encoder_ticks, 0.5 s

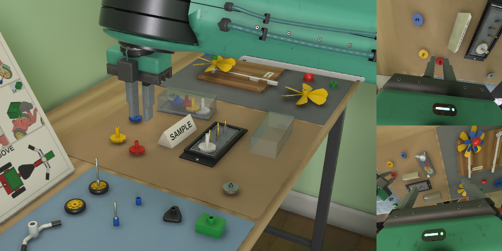R joints 104 15 -87 81 -77 99 -112, 611 -1 238, 0 0 -100, 0 -100 0, 110. L joints 107 41 -116 96 102 -74 -35, 618 231 71, 0 0 -100, -100 -7 0, 20. Torso joints 533. Camera 71 906 503, 48 -74 -47, -83 -55 1
3236,2216,1057,2972,1169,3169,771,110,3269,2509,727,3142,3208,1203,1653,20,533

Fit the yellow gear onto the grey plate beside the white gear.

3236,2216,1057,2973,1169,3169,771,110,3240,2477,720,3031,3219,1214,1575,20,534
